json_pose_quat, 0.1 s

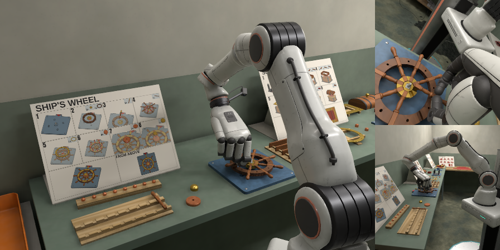R 366 -395 42, 0 0 -100, -73 68 0, 0, tips 25 54 154, 27 78 157, 9 64 89, -14 61 79, -31 60 72. Base. Camera 81 583 603, 39 -84 -38, -91 -42 -1
{"arm": {"position": [0.366, -0.395, 0.042], "rotation": [0.000, -0.401, 0.916, -0.001], "gripper": 0.000, "thumb": [0.025, 0.054, 0.154], "index": [0.027, 0.078, 0.157], "middle": [0.009, 0.064, 0.089], "ring": [-0.014, 0.061, 0.079], "little": [-0.031, 0.060, 0.072]}, "base": [0.000, 0.000, 0.000]}

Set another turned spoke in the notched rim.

{"arm": {"position": [0.367, -0.394, 0.041], "rotation": [0.000, -0.417, 0.909, 0.000], "thumb": [0.026, 0.060, 0.151], "index": [0.027, 0.072, 0.154], "middle": [0.010, 0.064, 0.089], "ring": [-0.014, 0.062, 0.079]}}
